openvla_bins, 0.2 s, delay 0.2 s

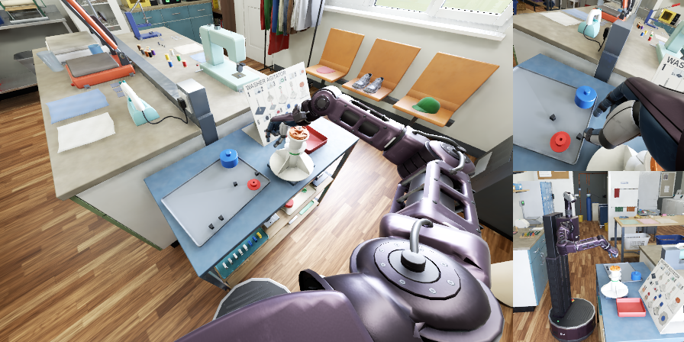R 53 -98 571, -30 77 57, -65 -60 47, 10, tips 13 23 104, 13 56 105, 5 36 62, -8 34 55, -17 33 50. Base. Head -22 51. Camera 1422, 0 -62 -78

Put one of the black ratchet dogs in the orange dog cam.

96 161 129 143 96 78 34 128 128 128 128 128 128 128 128 128 128 128 128 128 128 128 128 128 128 128 128
